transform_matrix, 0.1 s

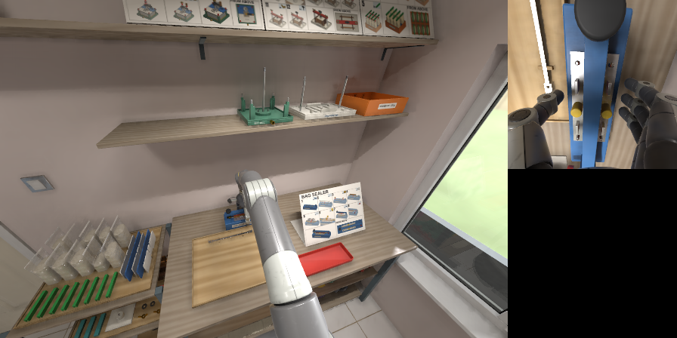R 774 -37 68, 0 1 -100, 100 -2 0, 104, tips 0 -64 176, 30 65 178, 0 64 178, -30 64 178. Base. Camera 25 131 886, 81 -25 -53, -29 -96 0
matrix: 0.020 1.000 -0.004 0.774 1.000 -0.020 0.006 -0.037 0.006 -0.004 -1.000 0.068; gripper: 0.104; thumb: 0.000 -0.064 0.176; index: 0.030 0.065 0.178; middle: 0.000 0.064 0.178; ring: -0.030 0.064 0.178
base: 0.000 0.000 0.000

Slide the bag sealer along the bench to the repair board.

matrix: 0.020 1.000 -0.001 0.775 1.000 -0.020 0.005 -0.039 0.004 -0.001 -1.000 0.050; gripper: 0.097; thumb: 0.000 -0.058 0.176; index: 0.030 0.061 0.178; middle: 0.000 0.059 0.178; ring: -0.030 0.059 0.178
